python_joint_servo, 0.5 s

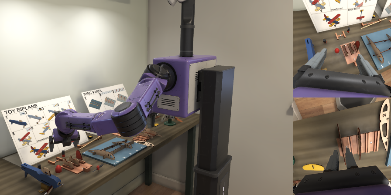R joints 98 57 47 117 59 66 -135, 399 -245 64, 0 0 -100, 1 100 0, 24. L joints 123 117 39 118 72 49 -40, 433 420 147, 57 -31 -76, -48 -88 0, 94. Torso joints 825. Base. Camera -497 1136 628, 54 -81 -22, -83 -56 1
right.servo_j([1.708, 0.988, 0.825, 2.040, 1.022, 1.145, -2.351])
right.gripper.move(0.024)
left.servo_j([2.147, 2.037, 0.685, 2.063, 1.261, 0.853, -0.704])
left.gripper.move(0.094)
torso.move(0.825)
base.move(0.000, 0.000, 0.000)

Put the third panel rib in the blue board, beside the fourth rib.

right.servo_j([1.688, 0.975, 0.825, 2.023, 1.016, 1.127, -2.340])
